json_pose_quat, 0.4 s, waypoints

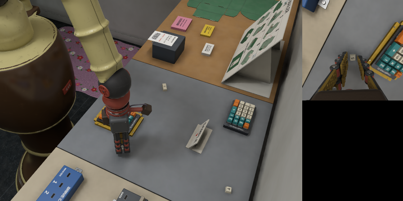R 487 -175 31, -1 0 -100, -40 92 0, 27. Base. Camera 708 -622 779, -18 65 -74, 96 27 0
{"arm": {"position": [0.487, -0.175, 0.031], "rotation": [0.004, 0.205, -0.979, -0.001], "gripper": 0.027}, "base": [0.000, 0.000, 0.000]}

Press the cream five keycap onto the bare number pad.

{"arm": {"position": [0.487, -0.175, 0.026], "rotation": [0.003, 0.205, -0.979, -0.001]}}
